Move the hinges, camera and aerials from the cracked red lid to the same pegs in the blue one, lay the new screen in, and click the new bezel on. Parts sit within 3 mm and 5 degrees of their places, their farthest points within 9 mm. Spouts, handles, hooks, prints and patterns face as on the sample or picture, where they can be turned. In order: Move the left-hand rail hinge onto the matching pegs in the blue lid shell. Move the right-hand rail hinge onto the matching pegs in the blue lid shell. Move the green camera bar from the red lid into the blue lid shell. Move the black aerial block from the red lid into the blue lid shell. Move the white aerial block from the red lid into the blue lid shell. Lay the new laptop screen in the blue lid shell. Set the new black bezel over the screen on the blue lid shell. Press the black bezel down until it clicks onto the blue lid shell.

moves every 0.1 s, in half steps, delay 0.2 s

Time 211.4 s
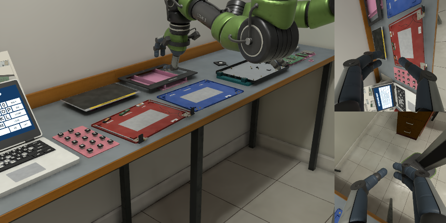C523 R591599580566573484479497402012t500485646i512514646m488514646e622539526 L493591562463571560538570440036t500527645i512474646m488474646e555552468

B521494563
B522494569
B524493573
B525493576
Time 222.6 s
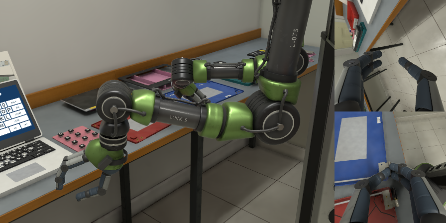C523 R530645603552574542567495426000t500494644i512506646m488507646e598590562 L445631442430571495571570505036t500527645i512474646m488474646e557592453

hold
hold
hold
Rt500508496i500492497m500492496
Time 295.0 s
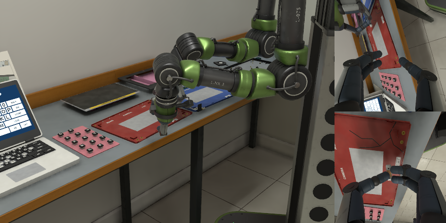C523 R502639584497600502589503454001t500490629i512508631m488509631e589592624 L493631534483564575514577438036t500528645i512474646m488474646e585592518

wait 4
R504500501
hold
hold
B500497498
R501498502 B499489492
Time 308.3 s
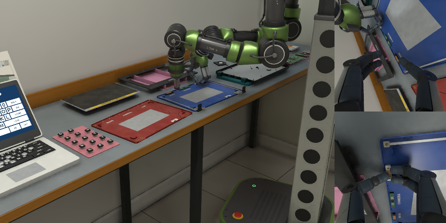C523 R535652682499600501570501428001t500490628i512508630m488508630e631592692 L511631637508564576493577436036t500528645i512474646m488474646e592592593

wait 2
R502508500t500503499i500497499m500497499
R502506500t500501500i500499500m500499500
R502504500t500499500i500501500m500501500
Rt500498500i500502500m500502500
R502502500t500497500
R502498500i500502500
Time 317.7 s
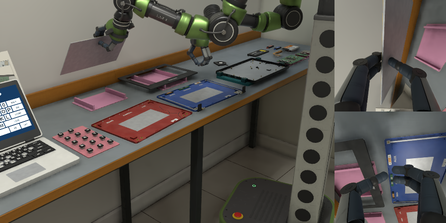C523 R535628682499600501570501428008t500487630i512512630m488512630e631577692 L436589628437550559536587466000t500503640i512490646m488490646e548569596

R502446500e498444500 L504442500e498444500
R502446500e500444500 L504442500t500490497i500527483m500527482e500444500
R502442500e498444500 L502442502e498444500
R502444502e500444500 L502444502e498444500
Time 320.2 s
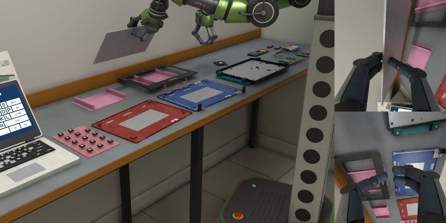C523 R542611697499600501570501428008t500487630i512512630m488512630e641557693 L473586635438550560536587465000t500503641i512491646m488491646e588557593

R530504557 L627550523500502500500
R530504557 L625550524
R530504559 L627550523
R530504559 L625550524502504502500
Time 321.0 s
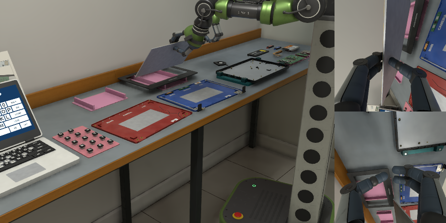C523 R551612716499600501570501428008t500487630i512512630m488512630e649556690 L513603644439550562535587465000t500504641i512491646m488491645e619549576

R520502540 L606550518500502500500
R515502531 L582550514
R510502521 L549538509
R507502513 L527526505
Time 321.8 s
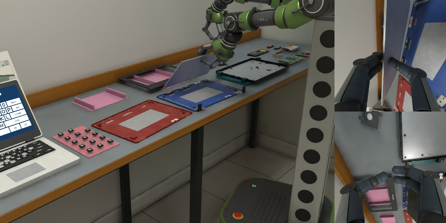C523 R555613726499600501570501428008t500487630i512512630m488512630e651556687 L536615648440550562534587464000t500504641i512491646m488491645e615544556

hold
hold
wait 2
L500498500
hold
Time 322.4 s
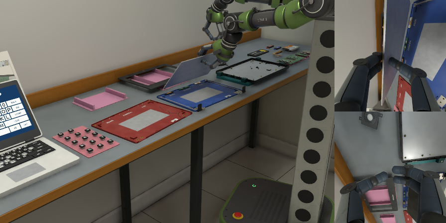C523 R556613726499600501570501428008t500487630i512512630m488512630e651556687 L536615648440550563534587464000t500504641i512491646m488491645e615544556

hold
L502516496
L503530494
L505542493
L507544493
L511544489t500489496i500528480m500528480
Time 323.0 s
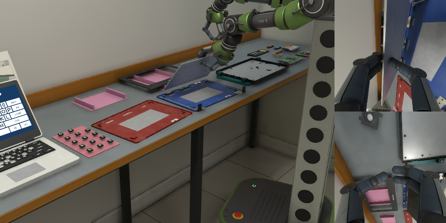C523 R556613726499600501570501428008t500487630i512512630m488512630e651556687 L536619647440550563534587464000t500504641i512491646m488491645e615544557

L517542484498498498500
L524546478495498494500
L529552471491500491500
L529556471487500487500
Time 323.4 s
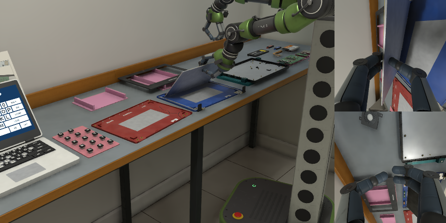C523 R556613726499600501570501428008t500487630i512512630m488512630e651556687 L538626645440551562535586463000t500504641i512491645m488491645e614544557

L527558473484500485500
L522558480482500486500
L517554484484500485500t500485493
L511548489487500487500
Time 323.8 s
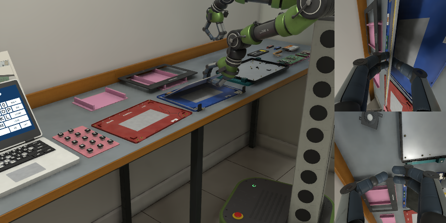C523 R556613726499600501570501428008t500487630i512512630m488512630e651556687 L543635641444559558541580457000t500507643i512492644m488492644e613545558

L507542493489500489500t500481491
L506538495489500491500
L504534498491500491500t500475488i500522486m500522486
L502524500
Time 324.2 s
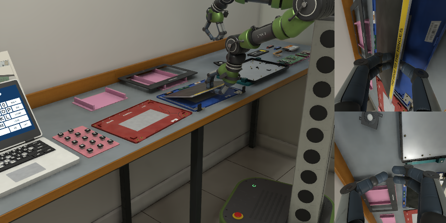C523 R556613726499600501570501428008t500487630i512512630m488512630e651556687 L544643639448566554546575452000t500513646i512497640m488497640e611547560

Lt500473486i500520488m500519488
Lt500467478i500513496m500513496
hold
L500506500493500495500
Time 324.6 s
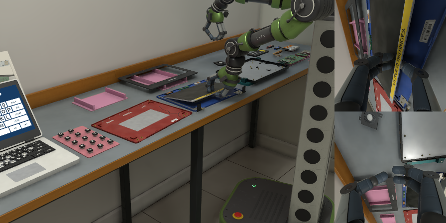C523 R556613726499600501570501428008t500487630i512512630m488512630e651556687 L545645639448567553546574452000t500514646i512497640m488497640e610548561

hold
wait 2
L500506500491500491500t500471482i500511497m500511497
L500504500487500487500t500486492i500498502m500498502
L498504500482500482500t500505499i500484506m500484506
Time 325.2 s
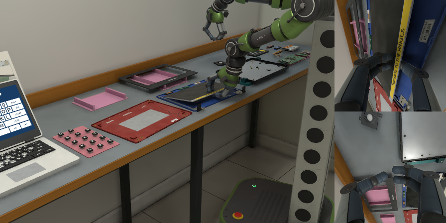C523 R556613726499600501570501428008t500487630i512512630m488512630e651556687 L545645639448567554546575452000t500514646i512497640m488497640e610548561

L498502500480498480500t500513500i500480506m500480506
L498496502480498480500t500516501i500481504m500481504
L498494502482500482500t500513501i500489502m500489502
L500494502482500484500t500509500i500496500m500496500
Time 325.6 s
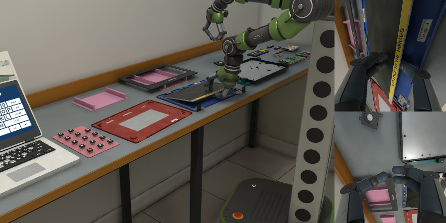C523 R556613726499600501570501428008t500487630i512512630m488512630e651556687 L545646639453574548552567447023t500521645i512481646m488481646e609549565

L502496500482500484500t500507501
L502498500484500485500i500501500m500501500
L502498500486500485500i500501500
L506500495t500503500
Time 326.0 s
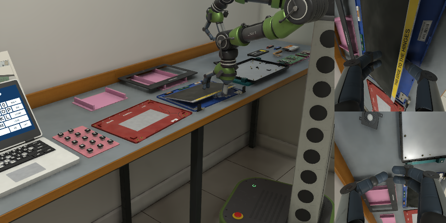C523 R556613726499600501570501428008t500487630i512512630m488512630e651556687 L545645639461583540558556441037t500528645i512474647m488474647e606551568

L511500489t500502500
L517500484498500498500t500501500
L518500482t500500501
L518500482t500499501
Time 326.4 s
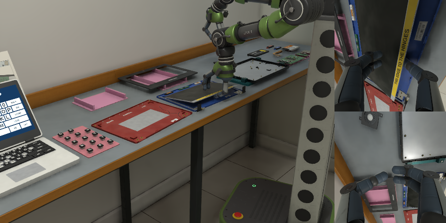C523 R555613726499600501570501428008t500487630i512512630m488512630e651556687 L546645638465586536561550438038t500530645i512475647m488475647e606551569

L517500484t500498500
L507500491
L498500502t500498500
L491498509t500498500
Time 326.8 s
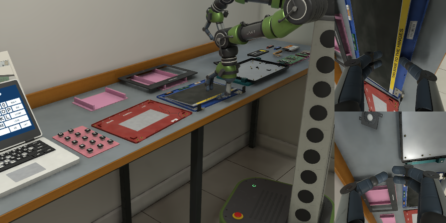C523 R556613726499600501570501428008t500487630i512512630m488512630e651556687 L548645635465587536561550438036t500528646i512475647m488475647e607550567

L491496511
L496484504502500504500
L504468496507500505500
L515452484511500511500
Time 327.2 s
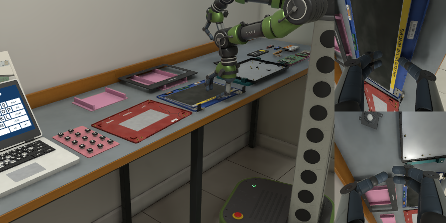C523 R556613726499600501570501428008t500487630i512512630m488512630e651556687 L547645636465587536561550438034t500527646i512475647m488475647e607551568

L522442478516500515500
L527442473516500517500
L526446475516500517500
L518460482
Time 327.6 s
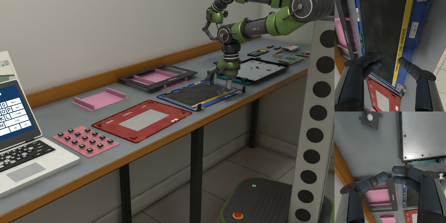C523 R556613726499600501570501428008t500487630i512512630m488512630e651556687 L549638634460582541558557441034t500526646i512475647m488475647e613546560

L511476489507500507500
hold
L502496500502500502500
hold
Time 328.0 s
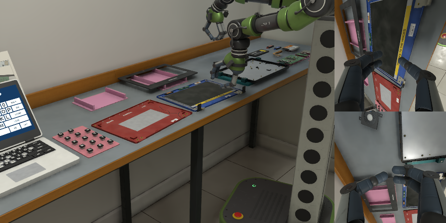C523 R556613726499600501570501428008t500487630i512512630m488512630e651556687 L552631631455577546554564445034t500526646i512475647m488475647e616542553

hold
hold
R482508482t500496500i500505500m500504500 Lt500495500i500505500m500505500
R458518462t500487500i500513500m500512500 Lt500494500m500506500
R432530441498498500500t500482500i500518500m500518500 Lt500494500i500505500m500506500
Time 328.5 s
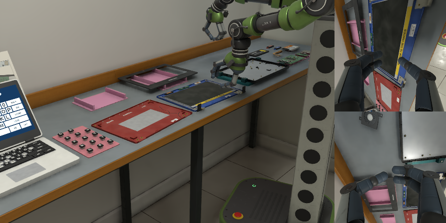C523 R556613726499600501569501428009t500487630i512512630m488513630e650556688 L552631631455576546553564445034t500526646i512475647m488475647e616542553

R414538424 Lt500494500i500505500m500506500
R403544413 Lt500494500i500505500m500506500
R398546408500498500500 Lt500494500i500505500m500506500
R398546408 Lt500494500i500506500m500506500
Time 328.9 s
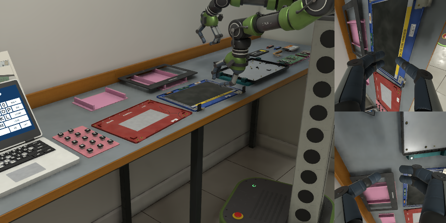C523 R545618717500600501570501429042t500470630i512529630m488529630e641557692 L552631631455576546553564445019t500518646i512481647m488482647e616542553

R398546408498498500500 Li500506500m500505500
R398544408498496500500 Lt500498499i500501499m500502499
R398544406 Lt500494497i500504498m500505498
R398544408 Lt500499500i500502500m500501500
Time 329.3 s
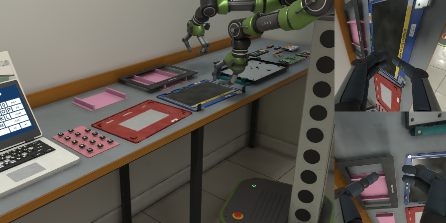C523 R528626702500600501571501429046t500468630i512531630m488531630e624557692 L552631631455577546554564445007t500512646i512488647m488489647e616542553

R400544409498498502500
R418546424
R438544442498498500500
R466534465
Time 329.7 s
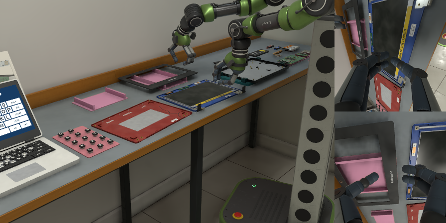C523 R512633688500600500572500430046t500468630i512531630m488531630e604552687 L552631631455577546554564445003t500510645i512490647m488490647e616542553

R484520483
hold
hold
hold
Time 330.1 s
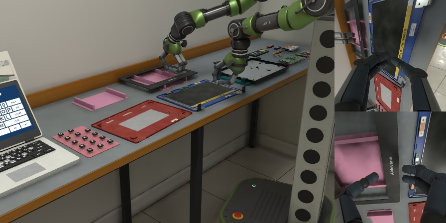C523 R505639682500600500572500431046t500468630i512531630m488531630e596549685 L552631631455577546554564445004t500511646i512490647m488490647e616542553

hold
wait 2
R504520500
R504538500
R504548500
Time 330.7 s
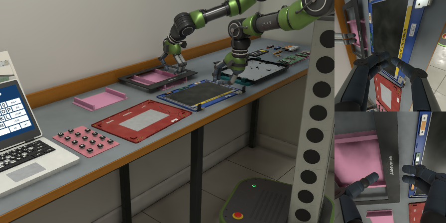C523 R505639682500600500572500431046t500468630i512531630m488531630e595549685 L552631631455577546554564445004t500511646i512490647m488490647e616542553

R504544500500500502500
R502532500
R502520500
R502508500
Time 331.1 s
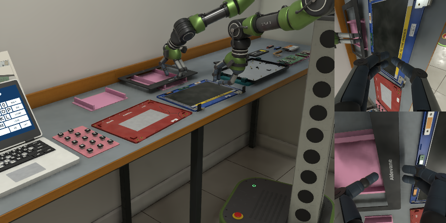C523 R505646681500600500572500431046t500468630i512531630m488531630e591546684 L552631631455577546554564445004t500511646i512490647m488490647e616542553

hold
hold
hold
Rt500509500i500492500m500492500
R504500500t500512500i500488500m500488500
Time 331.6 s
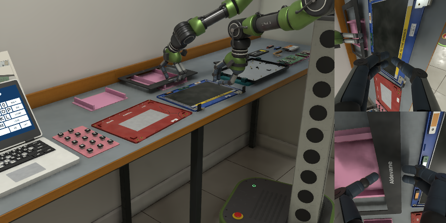C523 R505648681499600500572500431046t500468630i512531630m488531630e590546684 L552631631455577546554564445004t500511646i512490647m488490647e616542553

Rt500511500i500489500m500488500
Rt500500498i500501499m500501499
Rt500501497i500501498m500501498
hold
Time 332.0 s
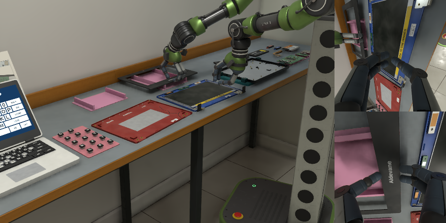C523 R506648681499600500572501431035t500473631i512525631m488525632e590546684 L552631631455576546554564445004t500511646i512490647m488490647e616542553

R502498502t500505498i500496499m500496499
R502496502
R502494502t500504500
R502492502
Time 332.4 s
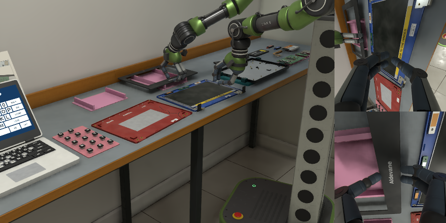C523 R506648681499600500572500431035t500474628i512526630m488526630e590546684 L552631631455577546554564445004t500511646i512490647m488490647e616542553

R502490500
R502488500t500503499
R502484500t500504498i500497499m500497499
R502478500t500505498
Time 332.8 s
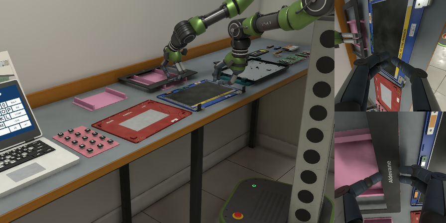C523 R506647681499600500572500431031t500476629i512524630m488524630e591547684 L552631631455577546554564445004t500511646i512490647m488490647e616542553

R504470502i500496499m500496499
R502462500t500506497
R502462500t500507497i500495499m500495499
R502468502
